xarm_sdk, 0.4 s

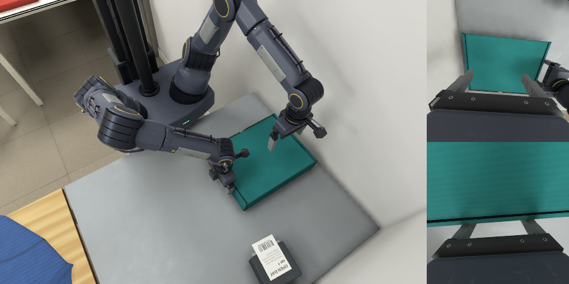R 462 55 39, 0 0 -100, 100 0 0, 99. L 512 267 227, 0 0 -100, 1 -100 0, 110. Base. Camera 781 -181 985, -43 27 -86, 52 85 0
right.set_servo_cartesian([461.6, 55.3, 38.7, -180.0, -0.2, 90.2])
right.set_gripper_position(763)
left.set_servo_cartesian([512.1, 267.0, 227.1, 179.9, 0.0, 0.5])
left.set_gripper_position(850)
base.move(0.0, 0.0, 0.0)

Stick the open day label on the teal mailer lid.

right.set_servo_cartesian([463.1, 44.9, 43.1, -180.7, -0.1, 90.5])
right.set_gripper_position(694)
left.set_servo_cartesian([512.1, 267.1, 227.0, 179.9, 0.0, 0.5])
